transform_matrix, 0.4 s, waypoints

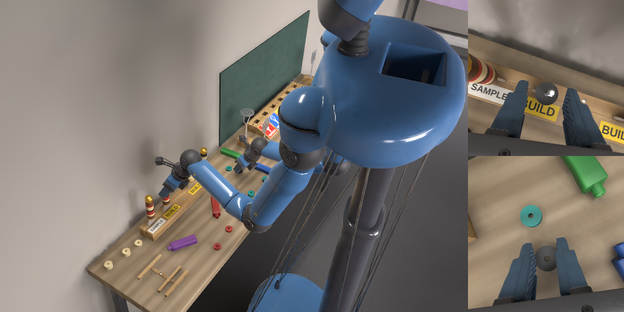R 427 -302 36, 45 -22 -87, -45 -89 0, 26. L 593 48 147, 50 -1 -86, -3 -100 0, 42. Base. Camera -54 1046 1296, 27 -72 -64, -93 -38 3
right matrix: 0.774 -0.446 0.448 0.427 -0.388 -0.895 -0.221 -0.302 0.500 -0.002 -0.866 0.036; gripper: 0.026
left matrix: 0.863 -0.028 0.504 0.593 -0.025 -1.000 -0.013 0.048 0.504 -0.002 -0.863 0.147; gripper: 0.042
base: 0.000 0.000 0.000

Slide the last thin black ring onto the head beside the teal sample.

right matrix: 0.783 -0.349 0.515 0.455 -0.312 -0.937 -0.160 -0.254 0.538 -0.036 -0.842 0.103; gripper: 0.000
left matrix: 0.815 0.037 0.578 0.541 0.049 -0.999 -0.005 0.101 0.577 0.033 -0.816 0.173
